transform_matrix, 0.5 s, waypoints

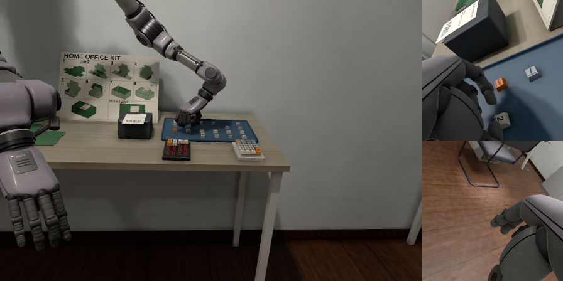R 611 -159 93, 0 0 -100, 100 0 0, 96, tips 15 -12 123, 26 105 124, 5 106 125, -16 106 122, -40 102 103. L 239 507 22, 0 0 -100, 33 94 0, 11, tips 16 -28 108, 22 -65 110, 5 -43 74, -11 -40 66, -27 -38 60. Base. Camera 1139 -297 460, -64 67 -38, 70 71 6
right matrix: 0.000 1.000 0.000 0.611 1.000 0.000 -0.001 -0.159 -0.001 0.000 -1.000 0.093; gripper: 0.096; thumb: 0.015 -0.012 0.123; index: 0.026 0.105 0.124; middle: 0.005 0.106 0.125; ring: -0.016 0.106 0.122; little: -0.040 0.102 0.103
left matrix: -0.942 0.334 -0.001 0.239 0.334 0.942 -0.003 0.507 0.000 -0.003 -1.000 0.022; gripper: 0.011; thumb: 0.016 -0.028 0.108; index: 0.022 -0.065 0.110; middle: 0.005 -0.043 0.074; ring: -0.011 -0.040 0.066; little: -0.027 -0.038 0.060
base: 0.000 0.000 0.000

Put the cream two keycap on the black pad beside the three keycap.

right matrix: 0.000 1.000 0.000 0.611 1.000 0.000 0.000 -0.158 0.000 0.000 -1.000 0.093
left matrix: -0.945 0.328 0.000 0.239 0.328 0.945 0.000 0.507 0.001 0.000 -1.000 0.008; gripper: 0.010; thumb: 0.016 -0.030 0.108; index: 0.023 -0.064 0.110
